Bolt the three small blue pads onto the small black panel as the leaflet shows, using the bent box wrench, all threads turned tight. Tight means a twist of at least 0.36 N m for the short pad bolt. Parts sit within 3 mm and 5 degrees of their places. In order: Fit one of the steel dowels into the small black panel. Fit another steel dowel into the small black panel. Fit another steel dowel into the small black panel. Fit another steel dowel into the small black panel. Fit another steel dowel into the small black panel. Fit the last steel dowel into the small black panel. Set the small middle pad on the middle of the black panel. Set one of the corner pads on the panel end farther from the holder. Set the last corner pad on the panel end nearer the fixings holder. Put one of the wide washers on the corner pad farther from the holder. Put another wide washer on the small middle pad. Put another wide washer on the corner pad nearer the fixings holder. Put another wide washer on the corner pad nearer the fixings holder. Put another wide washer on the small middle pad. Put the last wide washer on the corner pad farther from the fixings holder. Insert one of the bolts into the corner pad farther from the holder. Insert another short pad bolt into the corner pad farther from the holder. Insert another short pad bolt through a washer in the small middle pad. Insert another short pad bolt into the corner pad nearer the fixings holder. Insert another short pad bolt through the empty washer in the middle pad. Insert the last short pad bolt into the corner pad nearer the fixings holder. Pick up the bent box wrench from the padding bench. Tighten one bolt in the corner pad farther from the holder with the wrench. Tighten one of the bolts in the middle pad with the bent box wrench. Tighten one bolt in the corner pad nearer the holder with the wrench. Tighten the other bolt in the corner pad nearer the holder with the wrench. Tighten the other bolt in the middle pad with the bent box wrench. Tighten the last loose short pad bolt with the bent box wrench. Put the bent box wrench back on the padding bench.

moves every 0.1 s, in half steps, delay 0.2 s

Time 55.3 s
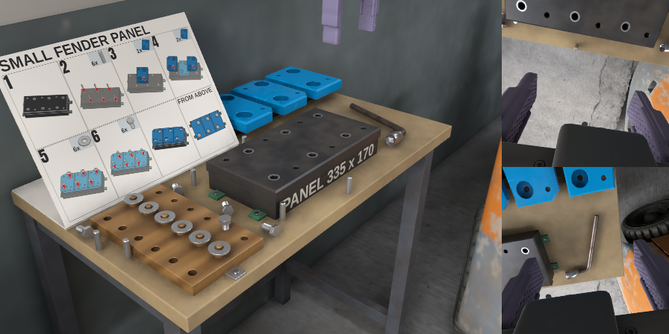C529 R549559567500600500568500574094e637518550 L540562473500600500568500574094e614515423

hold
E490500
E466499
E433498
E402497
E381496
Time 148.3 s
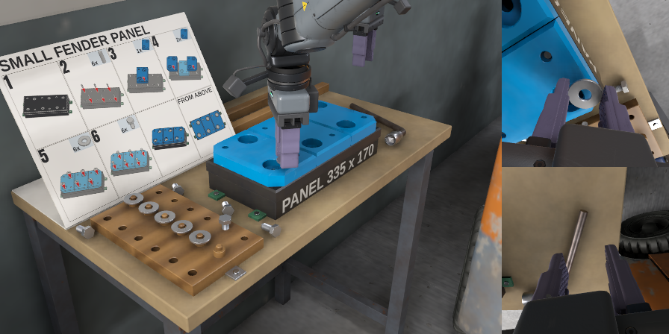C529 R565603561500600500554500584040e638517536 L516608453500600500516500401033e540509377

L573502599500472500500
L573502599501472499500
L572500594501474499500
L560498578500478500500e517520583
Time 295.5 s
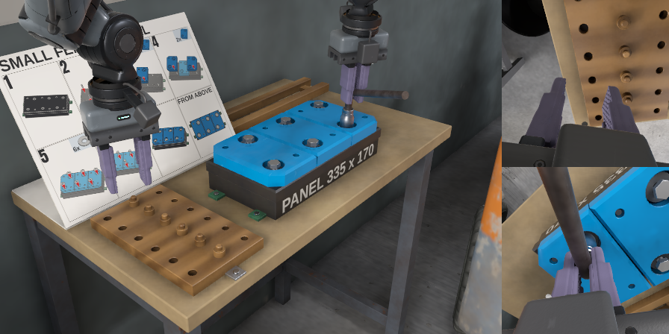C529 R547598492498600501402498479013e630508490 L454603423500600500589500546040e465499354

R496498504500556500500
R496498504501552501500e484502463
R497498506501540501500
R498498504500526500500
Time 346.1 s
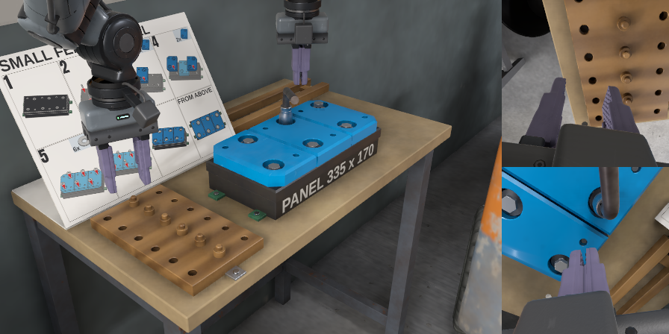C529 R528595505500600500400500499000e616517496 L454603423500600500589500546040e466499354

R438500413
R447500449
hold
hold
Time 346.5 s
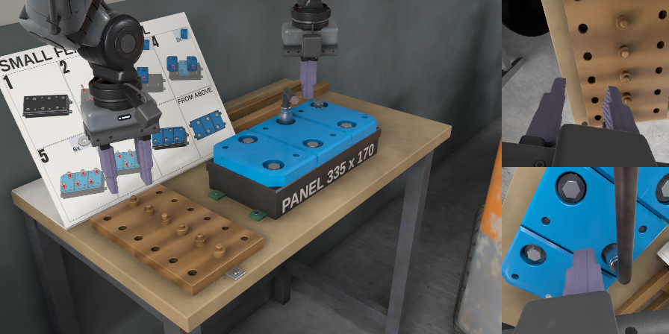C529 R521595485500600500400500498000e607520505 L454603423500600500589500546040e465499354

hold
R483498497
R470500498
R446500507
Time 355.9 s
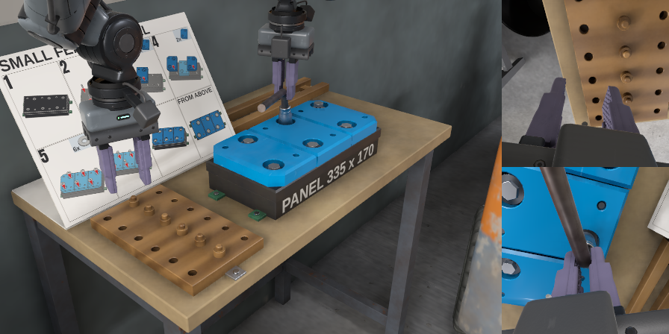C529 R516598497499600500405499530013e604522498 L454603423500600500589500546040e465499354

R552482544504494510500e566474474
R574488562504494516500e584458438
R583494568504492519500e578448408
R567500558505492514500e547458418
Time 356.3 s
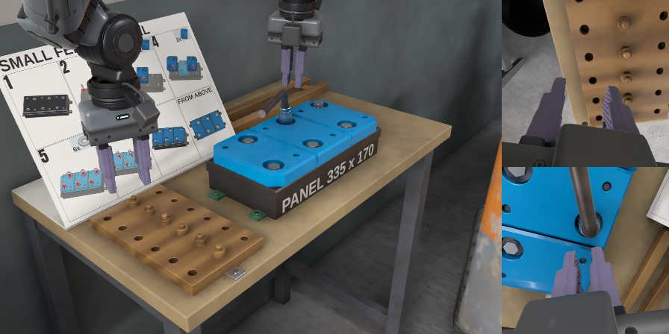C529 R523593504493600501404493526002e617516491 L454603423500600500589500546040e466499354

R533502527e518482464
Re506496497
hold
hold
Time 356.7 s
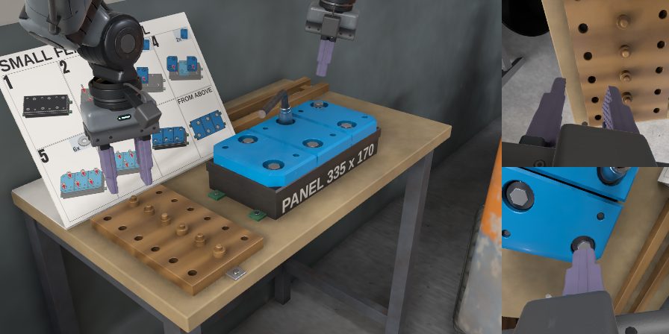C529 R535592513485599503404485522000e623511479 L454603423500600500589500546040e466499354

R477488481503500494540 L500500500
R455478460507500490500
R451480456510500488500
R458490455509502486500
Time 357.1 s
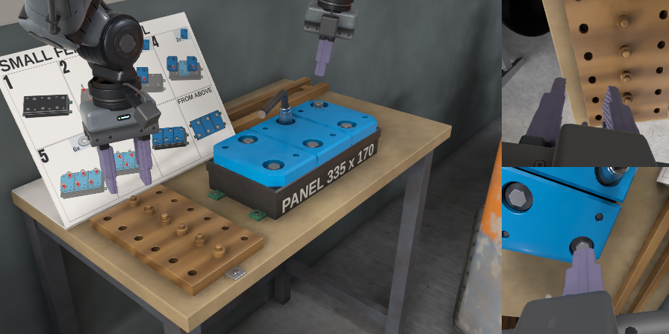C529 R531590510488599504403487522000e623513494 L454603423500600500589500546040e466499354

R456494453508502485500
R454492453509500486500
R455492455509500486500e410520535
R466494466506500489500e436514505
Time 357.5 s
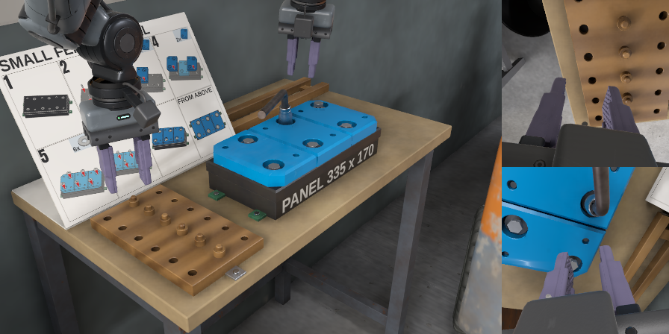C529 R521588500498599513403495522040e604519520 L454603423500600500589500546040e465499354

R482496481
hold
hold
hold
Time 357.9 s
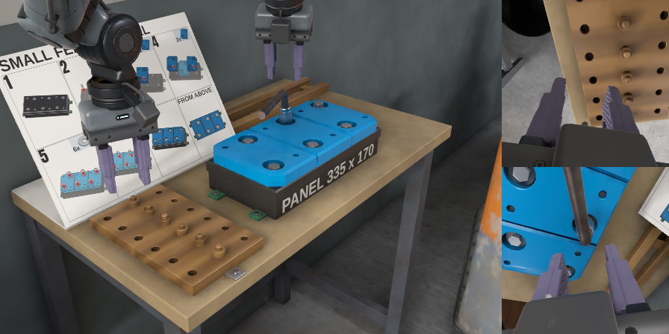C529 R515587495504598517402500522040e595521521 L454603423500600500589500546040e465499354

R499524499499504501500
R500548500499506501500
R500552497
R500544500500502500460
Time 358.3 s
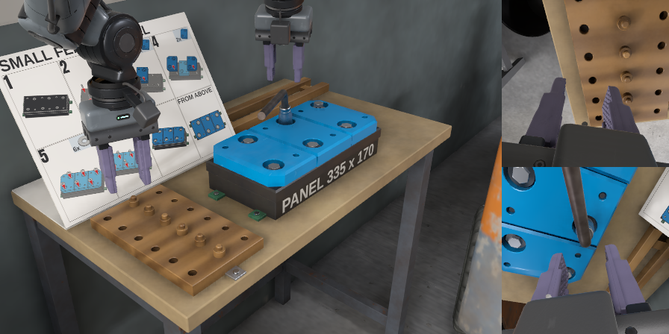C529 R515591495504599516403500524040e596521518 L454603423500600500589500546040e466499354

R500526500
hold
hold
hold
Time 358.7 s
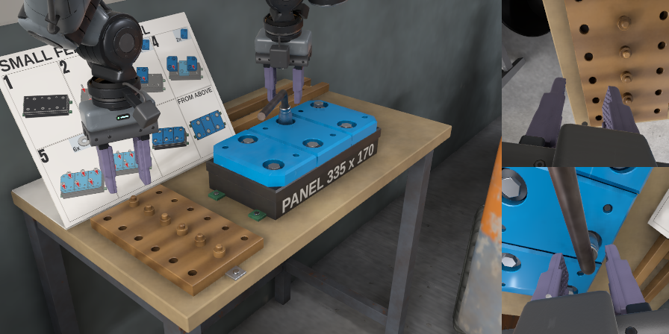C529 R515598494504599516403500525040e595522516 L454603423500600500589500546040e466499354

hold
hold
hold
hold
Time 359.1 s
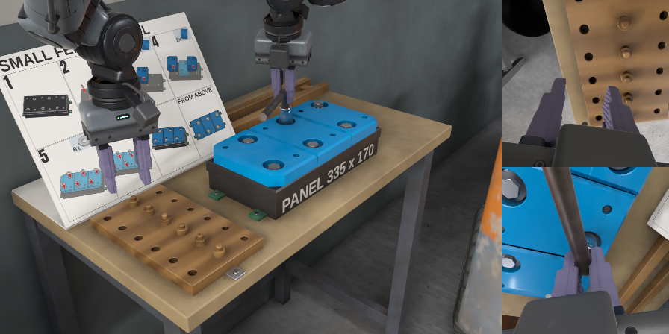C529 R515598494504599516403500525013e595522516 L454603423500600500589500546040e465499354

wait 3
R501502501
hold
hold
R500498506484504504500
R500496514471510508500
R504498516473516509500
R504500513486518505500
R504500507496520501500
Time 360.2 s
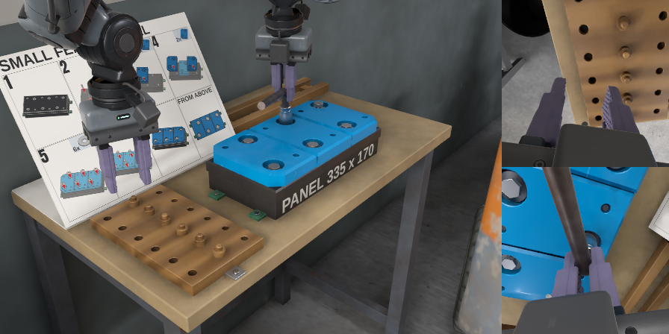C529 R516598496501600502404500529013e603522497 L454603423500600500589500546040e466499354

hold
hold
R506502503503500497500
R506498503503494497500
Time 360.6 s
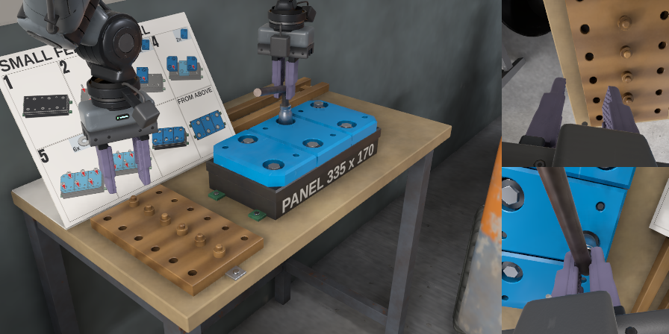C529 R515598497498600497407500536013e604521493 L453603423500600500589500546040e466499354

R506488503502494496500
R501476499503494497500
R484476480503476503500
R462482456502454511500
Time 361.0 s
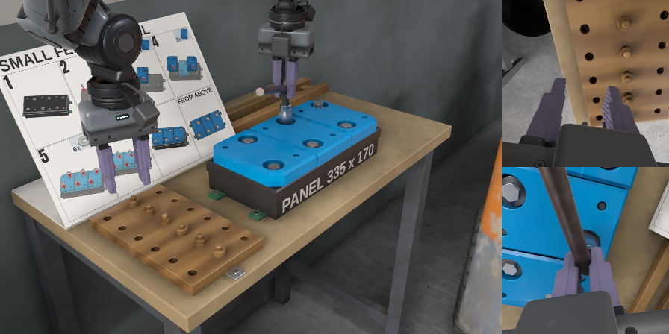C529 R516596497499600498405500532013e605521496 L454603423500600500589500546040e465499354

R448488436499440517500
R449494430498436518500e477508505
R454502436497442517500e478508494
R465508451497456514500e481504491
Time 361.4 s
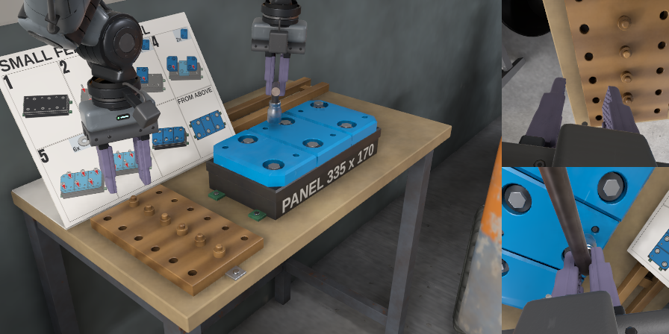C529 R508593487491600498400491496013e600523501 L454603423500600500589500546040e466499354

R481506474498476507500e489502488
Re497500491
hold
R500498500
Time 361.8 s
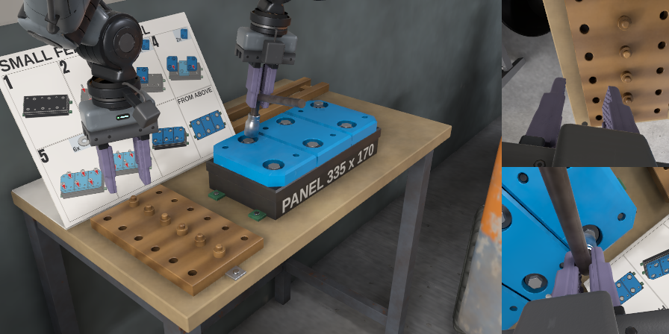C529 R502595478485599494406483469013e597523500 L454603423500600500589500546040e465499354

R499498499497500500500
R496504501492502500500
R498510504487504498500
R500510503490502498500
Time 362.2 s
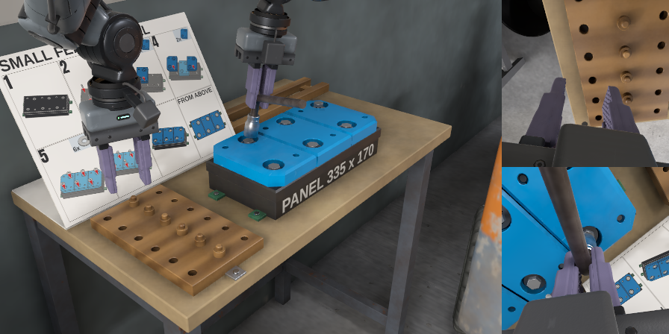C529 R501595478484598492406483469013e598523497 L454603423500600500589500546040e465499354

R501506501
R497502500
R496500498
R493498498
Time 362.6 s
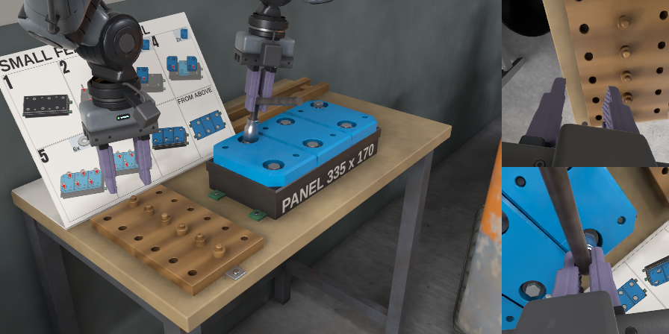C529 R501597479485598487406482472013e597523492 L454603423500600500589500546040e465499354

R493498498499500499500
R493498498502500490500
R489498497506500483500
R489498497506500480500
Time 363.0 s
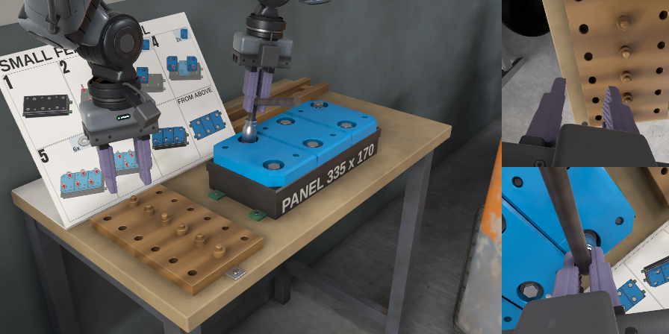C529 R500597478487598487405484472013e594524492 L454603423500600500589500546040e466499354

R489498497505502482500
R493502498503500489500
R500504500502500496500
hold
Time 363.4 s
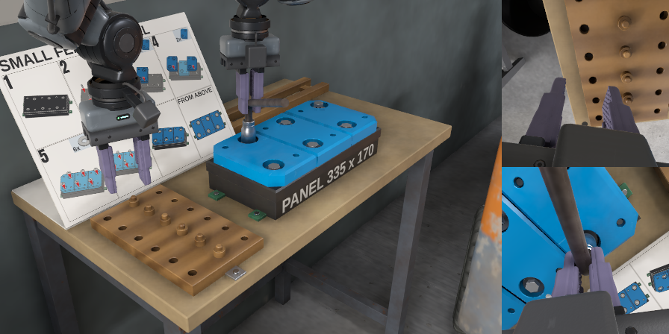C529 R498597477501600492404499472013e585525493 L454603423500600500589500546040e466499354

R501500501
hold
hold
R500498500499506499500
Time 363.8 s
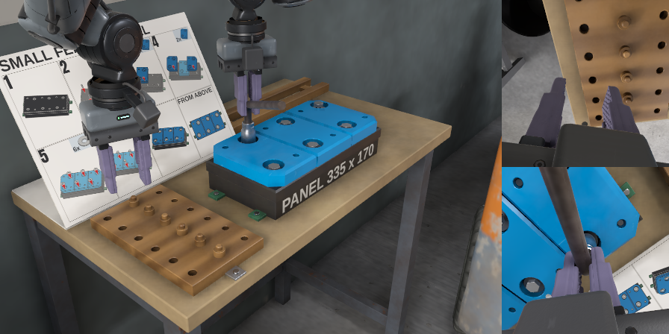C529 R498598477501600493404499472013e585525494 L454603423500600500589500546040e466499354

R500500500499514499500
R500500500500516500500
R500498500500516500500
hold
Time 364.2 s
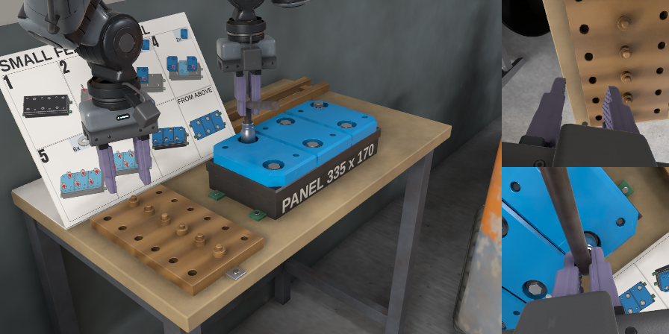C529 R498598477501600492402499478013e586525493 L454603423500600500589500546040e466499354

hold
R501498501500500497500
R501496501500494497500
R501484501
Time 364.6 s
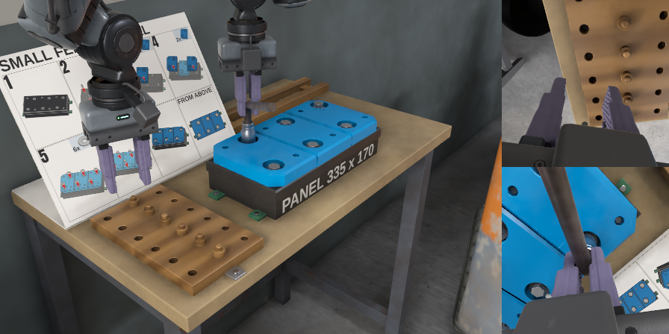C529 R498598477500600492402499481013e586525493 L454603423500600500589500546040e466499354

R505474506
R520478525500506497500
R539486548500514494500
R557492570500522492500
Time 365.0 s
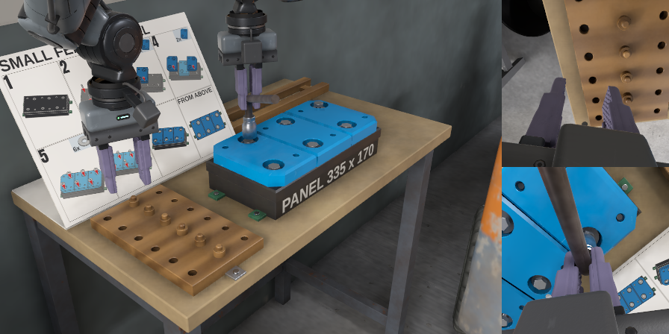C529 R500594480502600493402500481013e588525493 L454603423500600500589500546040e465499354

R568496582502526490500
R573500587500528489500
R572500589500528489500
R571498587500528489500
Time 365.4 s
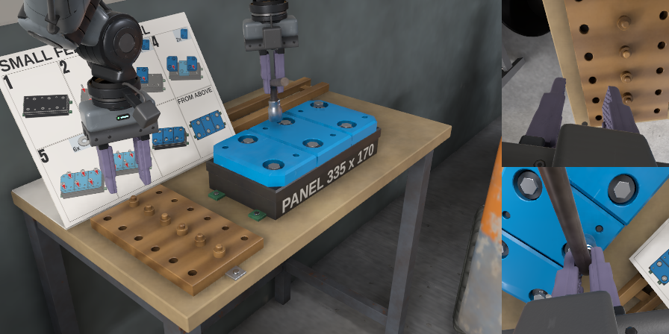C529 R514593497507599492400507500013e598523490 L454603423500600500589500546040e465499354

R566498583500528489500
R557498567499522490500
R541498550499516493500
R522498526499510496500
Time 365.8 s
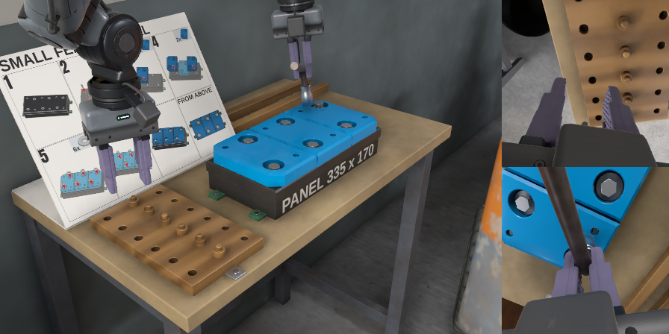C529 R529593515514599490403515519013e602521484 L454603423500600500589500546040e466499354

hold
hold
hold
hold
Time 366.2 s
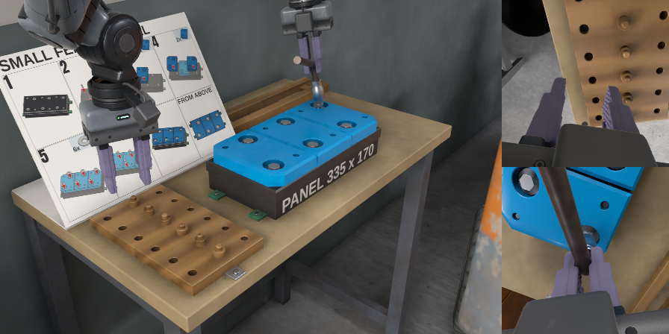C529 R532593519515598489404517524013e602521484 L454603423500600500589500546040e466499354

hold
hold
R497498500499500501500
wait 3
R500506497499500501500
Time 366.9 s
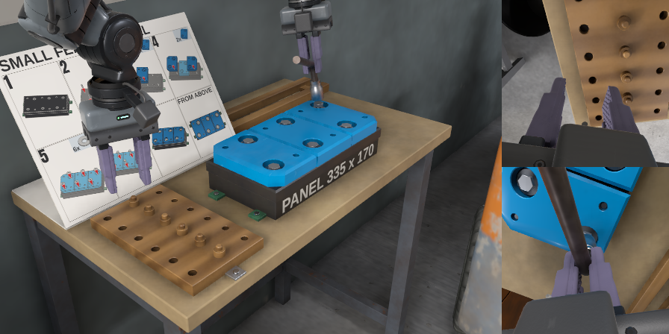C529 R531593519515598489404517524013e602521483 L454603423500600500589500546040e466499354

R500512497498498504500
R500510497
R500504500
R501500501
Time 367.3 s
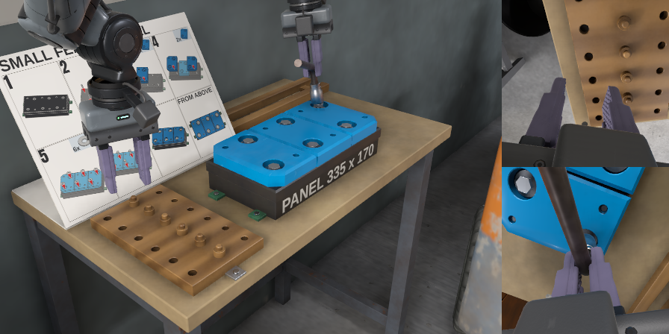C529 R531595518513599489404515523013e602521482 L454603423500600500589500546040e466499354

R506500500
R507500499
R509500497500502500500
R507500496501502510500
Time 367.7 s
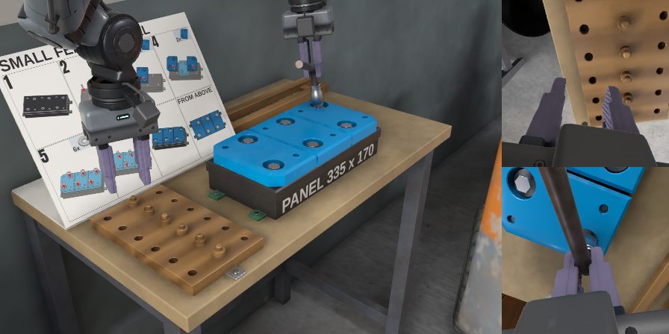C529 R532595518513599489404515523013e602520482 L454603423500600500589500546040e465499354

R512500495502500517500
R513500496502500520500
R511500498502500517500
R506502497501500510500
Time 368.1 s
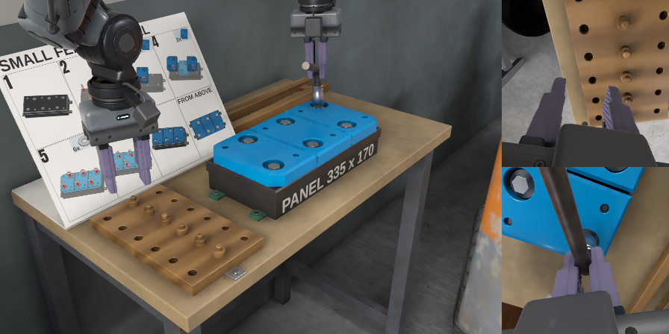C529 R534596518500600491403502523013e606517474 L454603423500600500589500546040e466499354

hold
R499502499
hold
hold
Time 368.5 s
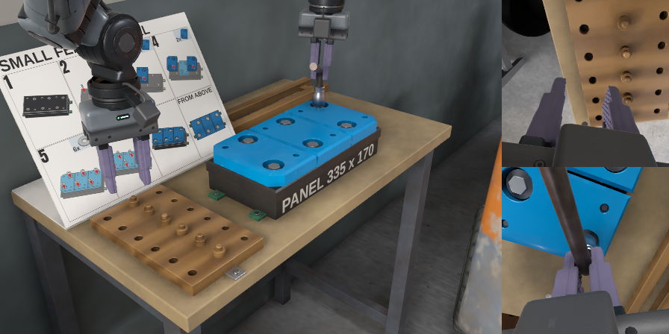C529 R535596518496600493403498523013e607516471 L454603423500600500589500546040e465499354

hold
R499502499503500500500e512500510
R499506496507500499500e529500531
R497506494509500497500e533500541
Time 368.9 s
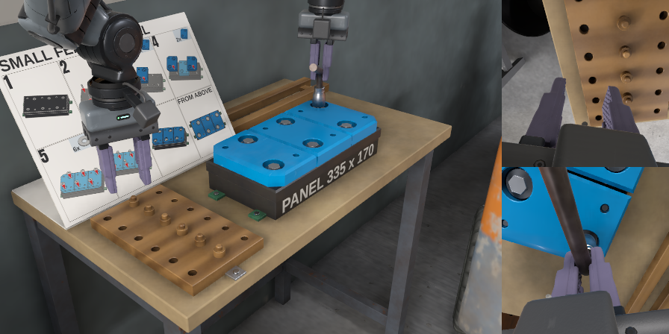C529 R534597518496600494403498523013e609516473 L454603423500600500589500546040e465499354

R497508494510500499515
R500506494
R500500497500500500500
hold
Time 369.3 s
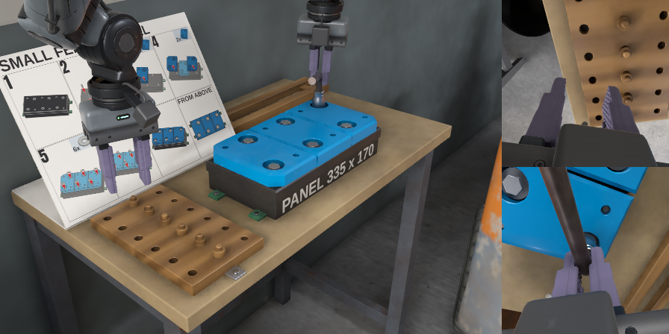C529 R534599517497600501403497523013e615516482 L454603423500600500589500546040e465499354

hold
hold
R501500504
R506494527500496497500
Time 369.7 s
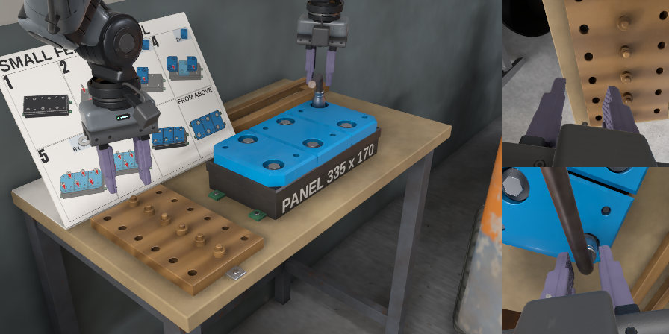C529 R534598516498600500403498523028e615516482 L454603423500600500589500546040e465499354

R512490551499494496472
R519486559500496497500
R530486543
R552490509
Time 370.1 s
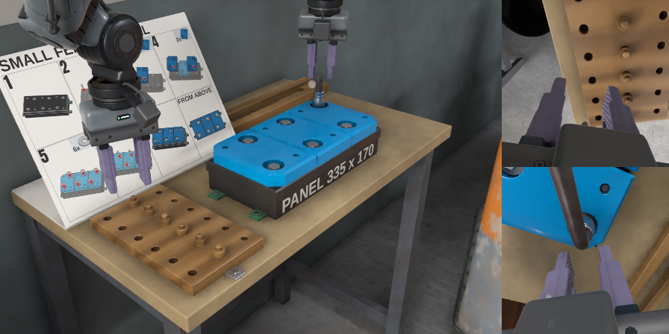C529 R537596526500600500402500520028e611517479 L454603423500600500589500546040e465499354

R563494468
R544498427e568460485
R505500403500500500500e574470535
R454500406
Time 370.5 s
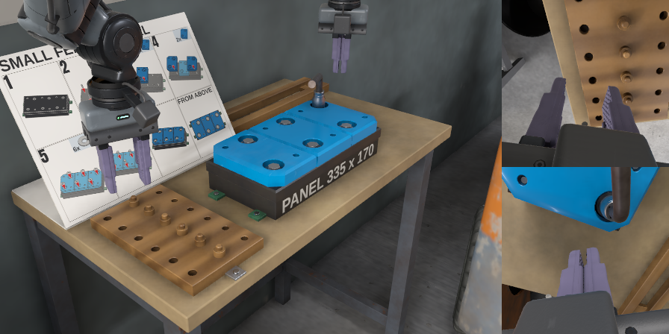C529 R548595520500600500402500520000e620511473 L454603423500600500589500546040e465499354

R423500429
R440500463
hold
R500500497
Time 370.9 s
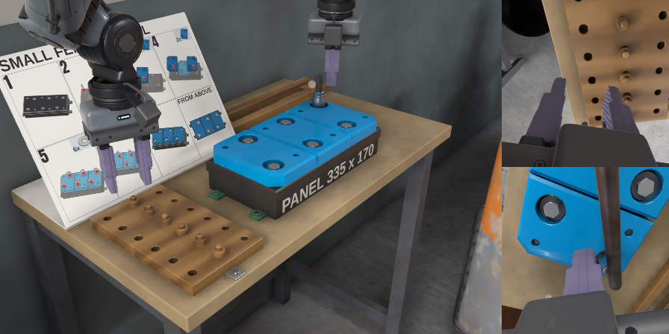C529 R536595504500600501402500520000e622513491 L453602423500600500589500546040e465499354

hold
R494500500
R487500501
R472500505500498500500
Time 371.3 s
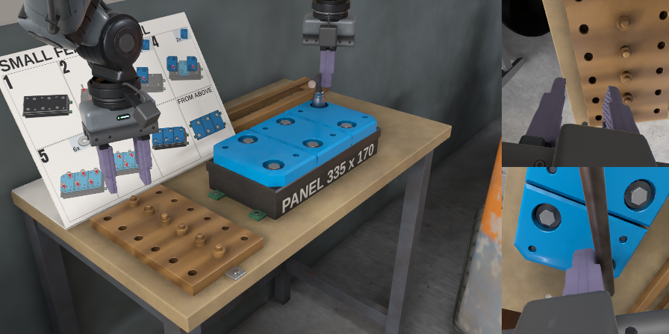C529 R536595504500600500402500520000e622514490 L454603423500600500589500546040e465499354

R447498519
R431500540500498500500
R439500579500496500500
R468498612
